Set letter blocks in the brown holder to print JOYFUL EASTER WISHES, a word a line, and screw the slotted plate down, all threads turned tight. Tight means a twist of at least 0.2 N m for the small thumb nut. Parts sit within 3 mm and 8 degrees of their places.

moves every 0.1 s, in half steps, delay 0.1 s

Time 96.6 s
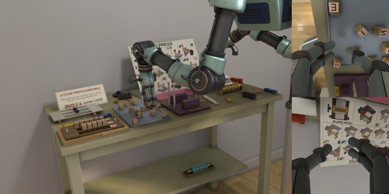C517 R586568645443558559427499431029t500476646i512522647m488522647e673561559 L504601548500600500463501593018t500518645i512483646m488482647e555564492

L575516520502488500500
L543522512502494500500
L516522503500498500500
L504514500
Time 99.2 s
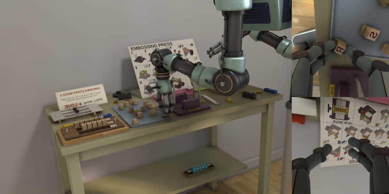C517 R586568645443558559428499431029t500476646i512522647m488522647e673561559 L514611551500600500454500589013t500515646i512486647m488485647e569565496

L500494498t500499499i500501499m500501499
L502482498t500496498i500503499m500502499
L500466498t500493497i500505498m500504498
L494446496502506502500t500492497i500506498m500505498
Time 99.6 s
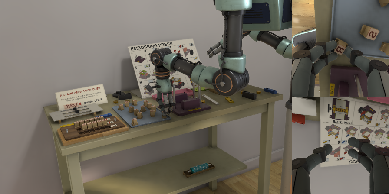C517 R586568645443558559428499431029t500476646i512522647m488522647e673561559 L514608551500600500454500589010t500514645i512486646m488488646e569565496

L482434491502518504500i500508497
L457450484502540504500m500503499
L429474475500564502500
L402490467496584500500
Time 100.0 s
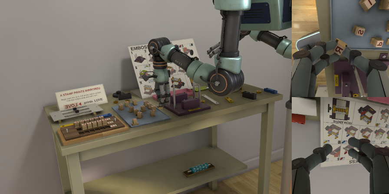C517 R586568645443558559428499431029t500476646i512522647m488522647e673561559 L507597549498600502474498596006t500512644i512486647m488492644e557564491

L388496461492596498500i500509497
L386498461494600498500
L390498463496600502500
L392498463498602504500
